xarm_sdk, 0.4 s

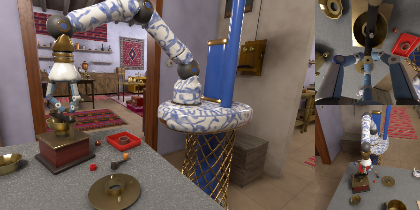R 605 24 996, -1 1 -100, -100 3 1, 20, tips 0 -17 145, 15 10 146, -16 9 146. Base. Camera 641 644 1140, -52 -83 -22, -85 53 4
arm.set_servo_cartesian([604.8, 24.5, 996.4, 179.3, 0.8, -91.8])
arm.set_gripper_position(118)
arm.move_thumb(0.0, -17.0, 144.9)
arm.move_index(15.2, 9.9, 145.5)
arm.move_middle(-16.0, 9.3, 146.4)
base.move(0.0, 0.0, 0.0)

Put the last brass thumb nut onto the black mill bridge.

arm.set_servo_cartesian([604.4, 24.6, 989.0, 179.3, 0.8, -91.8])
arm.set_gripper_position(30)
arm.move_thumb(-1.0, -4.1, 138.5)
arm.move_index(-3.6, 2.4, 135.6)
arm.move_middle(6.1, -1.8, 133.5)
base.move(-0.1, 0.2, 0.0)
